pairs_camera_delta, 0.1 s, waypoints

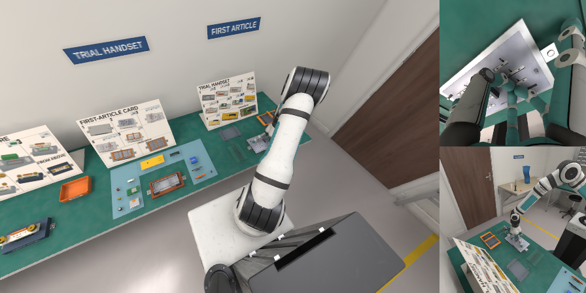R 331 -35 1006, -3 60 80, 43 73 -53, 3, tips 0 -9 133, 105 -35 135, 7 8 133, -7 7 133, -106 -34 135. Base. Camera 817, 0 -57 -82

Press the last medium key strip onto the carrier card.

position x=+0 y=+0 z=+0 rotation rx=+0.1 ry=-0.3 rz=-0.4 grip=+2 thumb thumb_x=+0 thumb_y=-1 thumb_z=+0 index index_x=+1 index_y=+0 index_z=-1 middle middle_x=+1 middle_y=+1 middle_z=+0 ring ring_x=+0 ring_y=+1 ring_z=+0 little little_x=-1 little_y=+0 little_z=-1 | base forward=+0 left=+0 turn_left=+0.0
